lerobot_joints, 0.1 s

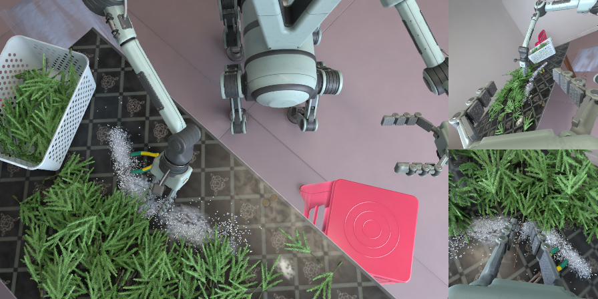R joints -44 137 29 98 -101 57 90, 663 -400 115, 47 -38 -80, -63 -78 1, 30. L joints 57 33 -13 82 -56 88 -70, 582 125 335, -5 -100 -7, -91 8 -41, 116. Torso joints 135. Camera 786 -225 1095, -26 0 -97, 3 100 0
{"right_j1.pos": -43.9, "right_j2.pos": 136.8, "right_j3.pos": 29.2, "right_j4.pos": 98.3, "right_j5.pos": -100.7, "right_j6.pos": 57.4, "right_j7.pos": 90.2, "right_grip.pos": 26, "left_j1.pos": 57.4, "left_j2.pos": 32.6, "left_j3.pos": -13.4, "left_j4.pos": 82.5, "left_j5.pos": -56.3, "left_j6.pos": 88.0, "left_j7.pos": -70.4, "left_grip.pos": 100, "t1.pos": 134.9}

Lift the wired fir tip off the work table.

{"right_j1.pos": -44.4, "right_j2.pos": 136.8, "right_j3.pos": 29.1, "right_j4.pos": 98.0, "right_j5.pos": -101.0, "right_j6.pos": 56.9, "right_j7.pos": 90.3, "right_grip.pos": 26, "left_j1.pos": 57.4, "left_j2.pos": 32.6, "left_j3.pos": -13.4, "left_j4.pos": 82.4, "left_j5.pos": -56.4, "left_j6.pos": 88.0, "left_j7.pos": -70.4, "left_grip.pos": 100, "t1.pos": 134.8}
